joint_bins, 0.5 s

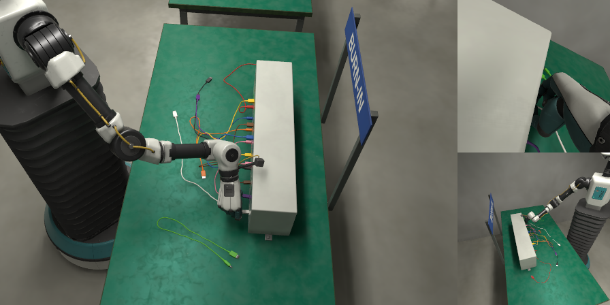R joints 6 40 57 1 -81 130, 277 -689 42, 15 -20 -97, -73 -69 3, 0, tips 16 38 106, 19 52 109, 7 45 62, -10 43 56, -22 42 51. Torso joints 439. Base. Camera -206 -1154 1344, 38 43 -82, 77 -63 3

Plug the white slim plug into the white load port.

128 129 128 133 129 132 0 128 128 128 128 128 128 128 128 128 128 128 128 128 128 128 128 128 128 128
